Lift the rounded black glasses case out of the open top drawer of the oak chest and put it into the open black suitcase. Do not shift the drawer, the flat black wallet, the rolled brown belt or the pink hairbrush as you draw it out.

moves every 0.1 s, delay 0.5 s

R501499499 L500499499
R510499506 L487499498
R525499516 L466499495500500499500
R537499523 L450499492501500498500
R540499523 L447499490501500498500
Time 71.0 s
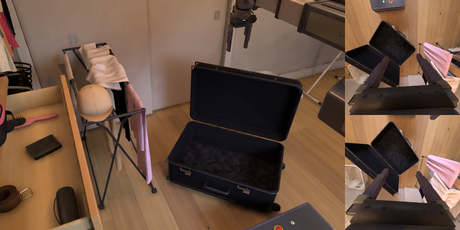C537 R582631582500600500408500461080e599568564 L573631543500600500408500461080e583568520

R541499522 L446499488501500498500
R540499521 L448498486
R531499516 L448498483501500499500
R515499507 L449499481502500499500
L449499479
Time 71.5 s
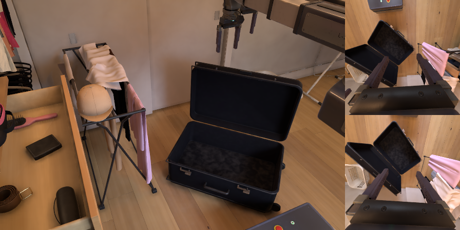C537 R592631589500600500408500461080e606568568 L558631540502600501408502461080e572568519

L449498477501500499500
L451498476501500499500
L452498474502499499500
L453498472
L454498470502500500500
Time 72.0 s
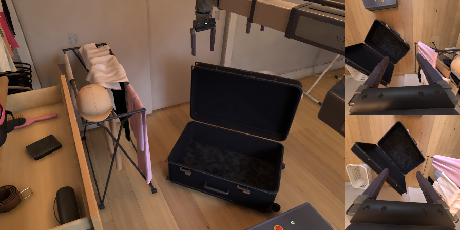C537 R607631597500600500408500461080e620568576 L531631532505600503408506461080e546568512

L455498469502500499500
L457498468
L457498466501500500500
L458498464502500500500
L460498463502500500500
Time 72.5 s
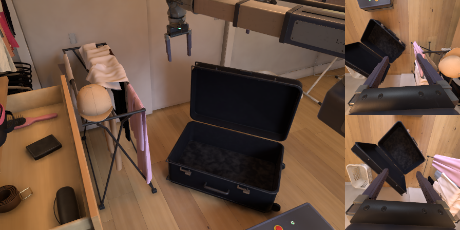C537 R606631597500600500408500461080e620568576 L505631519507600506409509461080e522568501

L460498462502500500500
L462498461502500501500
L464498460502500501500
L466497458502500500500
L466497457502500500500
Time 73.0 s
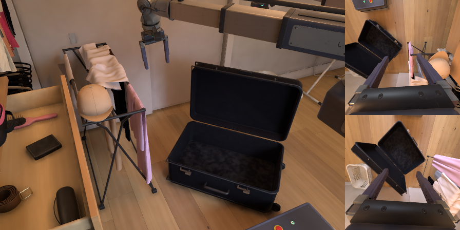C537 R606631597500600500408500461080e620568576 L482630502509599509409512461080e500568485

L467497455502499501500
L469498455502499501500
L470497454502500501500
L472497454502500501500
L474497452502500501500
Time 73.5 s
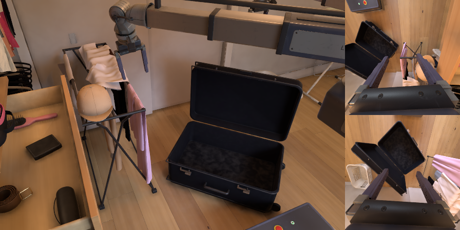C537 R606631597500600500408500461080e620568576 L462630481509599513409514462080e482568466

L476497451
L477497450501500501500
L478497450502500502500
L480497450502499502500
L481497448502499502500
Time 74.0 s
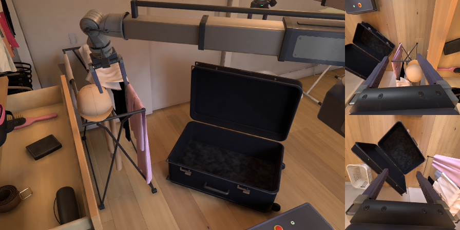C537 R606631597500600500408500461080e620568576 L446630457508598518409514462080e467568443

L482497448
L484497448501500501500
L486497447501500502500
L487497447502500502500
L489497446502500502500
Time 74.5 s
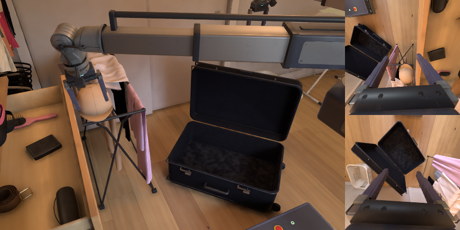C537 R606631597500600500408500461080e620568576 L433630431506598521409514462080e456568419

L490497445501500502500
L492497445501500502500
L493497446501500502500
L495497445501499502500
L496497445501499502500
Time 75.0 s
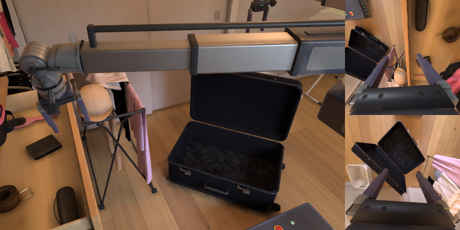C537 R606631597500600500408500461080e620568576 L425629403503597525408513462080e449568393

L498497459501500502500
L500497481
hold
hold
hold
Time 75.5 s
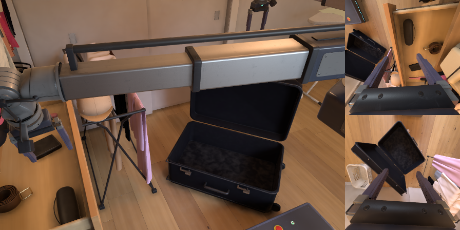C537 R606631597500600500408500461080e620568576 L421629374500596527408511462080e446568366

hold
hold
R502499500
R503499501 L501498500
hold
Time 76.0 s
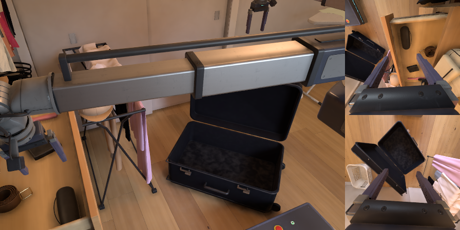C537 R606631597500600500408500461080e620568576 L420629367499596528408510462080e446568356

hold
R501499500
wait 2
R501502500 L501501500
R501507500e500508499 L501506500e499508500
R501513500e500514500 L501512501e499514500
R501518500e500519500 L501517501e499519500
R501523500e500522500 L501522501e499522501
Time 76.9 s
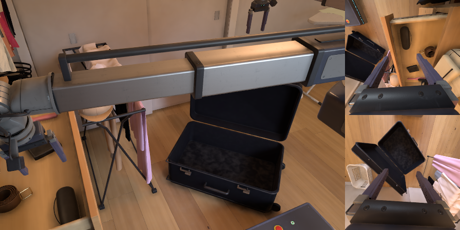C537 R607631597500600500408500461080e621568576 L420629367499596528408510462080e446568356

R501527501e500523500 L501526500e499523502
R501528501e500523500 L501527500e499523502
R501528500e500523500 L501527500e499523502
R501529500e500523499 L501527500e500523501
R501529500e500523500 L501526500e500523501
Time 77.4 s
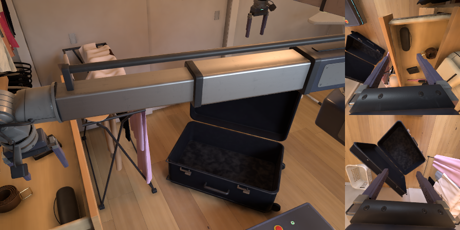C537 R607637597500600500408500461080e621573576 L420635367499596528408510462080e446573356

R501528500e500523500 L501526501e500523500
R501530500e500523500 L501528501e500523501
R501529500e500523500 L501527500e500523501
R501529501e500523500 L501527500e500523500
R501528501e500523500 L501526500e500523499
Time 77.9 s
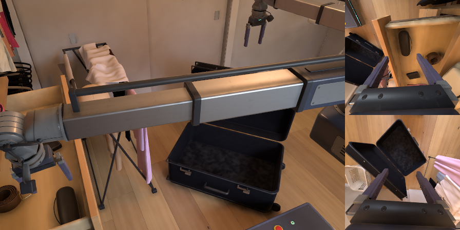C537 R607650597500600500408500461080e621586576 L420648367499596526408509462080e446586357

R501529500e500523500 L501527500e500523500
R501529500e500523499 L501527500e500523500
R501529500e500523500 L501526500e500523500
R501529500e500523500 L501526500e500523500
R501529500e500523500 L501527500e500523501
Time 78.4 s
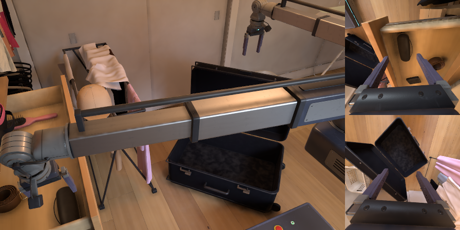C537 R607662597500600500408500461080e621598576 L420660367499596526408509462080e445598357

R501529500e500523500 L501526500e500523501
R501526501e500523500 L501523501e500523499
R501521501e500522500 L501519501e500522497
R501514500e500515500 L501512500e500515498
R501506500e500507499 L501504500e500507499
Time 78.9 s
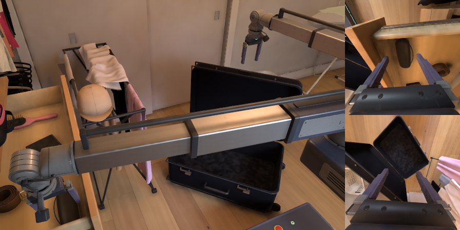C537 R607675597500600500408500461080e621611576 L420673367499596526408509462080e445611356

R501500500
hold
hold
L501498500
hold
